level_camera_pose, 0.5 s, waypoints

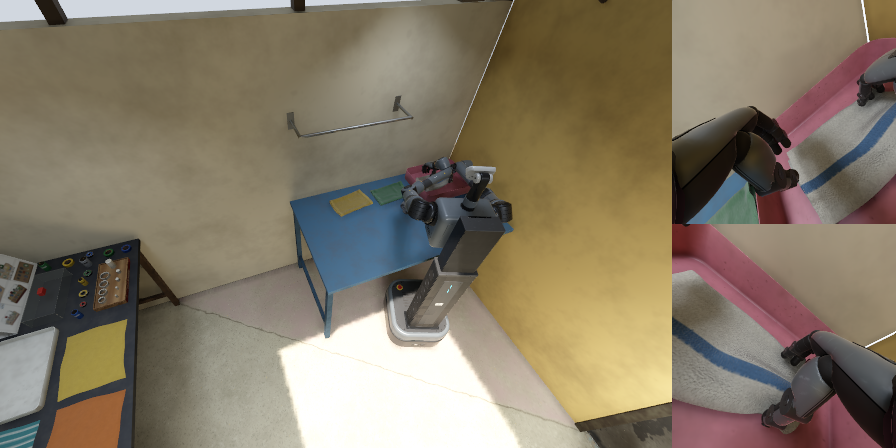R 917 1439 1761, -1 100 1, -37 -1 93, 82, tips 17 1 124, 28 100 125, 6 99 125, -17 94 121. L 739 1344 1682, -1 100 7, 29 7 -95, 33, tips 16 -22 123, 26 -71 125, 6 -71 125, -15 -71 121. Base. Camera 1469, 3 75 66, 100 -5 0
R729860690499600501463499593082t500500500i500500500m500500500r500500500 L685836670499600507529507405033t500500500i500500500m500500500r500500500 B500500500

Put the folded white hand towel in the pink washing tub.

R729848690499600502463497593089t500492499i500501499m500502500r499506500
